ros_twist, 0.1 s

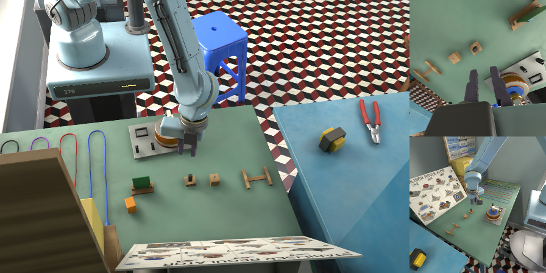R 512 272 110, 16 -6 -98, -34 -94 0, 21. Base. Camera 1067 154 875, -61 17 -78, 20 98 5

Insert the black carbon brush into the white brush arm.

twist: {linear: {x: 0.073, y: 0.018, z: -0.074}, angular: {x: 0.06, y: 0.34, z: 0.84}}
gripper: {position: 0.021}
cmd_vel: {linear: {x: 0.000, y: 0.000}, angular: {z: 0.00}}
